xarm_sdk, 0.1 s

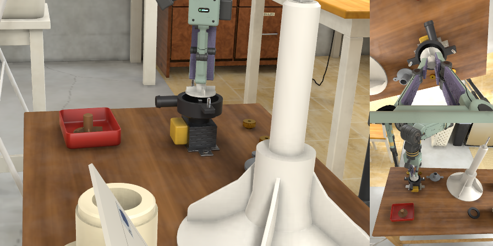R 700 -1 798, 0 0 -100, -51 -86 0, 15. Camera 1211 951 1106, -42 -83 -35, -90 44 4
arm.set_servo_cartesian([700.0, -0.8, 798.2, 179.8, 0.0, -30.3])
arm.set_gripper_position(109)

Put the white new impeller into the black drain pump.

arm.set_servo_cartesian([700.0, -0.9, 797.4, 179.9, 0.0, -30.1])
arm.set_gripper_position(62)
